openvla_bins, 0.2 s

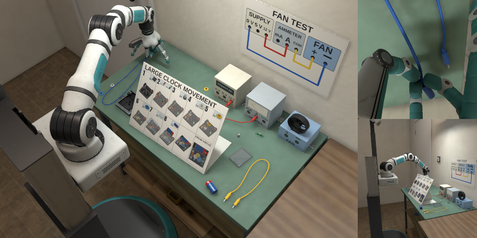R -132 -330 1801, 9 55 83, 33 -80 50, 7, tips 0 -8 130, 97 -32 141, 10 12 132, -8 8 131, -93 -30 143. Base. Camera 2051, -6 -62 -78

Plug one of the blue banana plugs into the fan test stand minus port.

131 116 116 133 129 127 8 128 128 128 128 128 128 128 128 128 128 128 128 128 128 128 128 128 128
